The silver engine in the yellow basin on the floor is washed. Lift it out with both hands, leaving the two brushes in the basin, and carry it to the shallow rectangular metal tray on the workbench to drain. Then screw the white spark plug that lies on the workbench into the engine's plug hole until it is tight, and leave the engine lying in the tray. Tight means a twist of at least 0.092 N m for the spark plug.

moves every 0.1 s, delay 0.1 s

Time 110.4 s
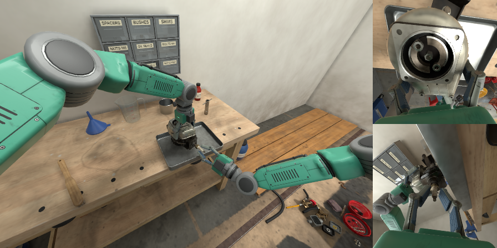C540 R520620346429500570459580457021e622565297 L500611366500600500571500571102e448521310 E500540

R500500499539500461500e489488510
R501499499539500461500
R501499499534500466500
R501499500519500481500
hold
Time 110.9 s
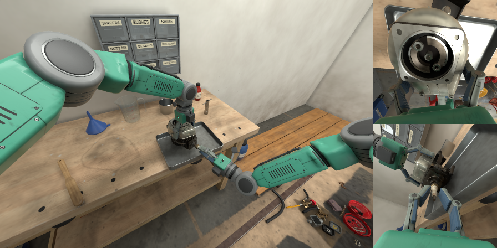C540 R520620346429501570525594524021e616558303 L500611366500600500571500571102e448521310 E500540

hold
hold
R501500499500500500479
hold
hold
hold
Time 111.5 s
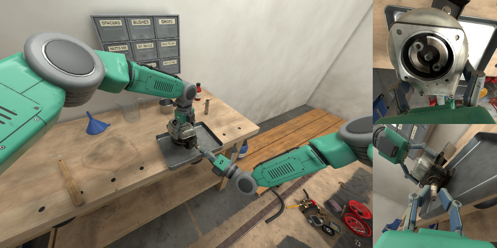C540 R520620346429501570529591529021e616558303 L500611366500600500571500571102e448521310 E500540

hold
hold
R501501499494500506500
R501501499479500521500e509510493
R501501499465501535500
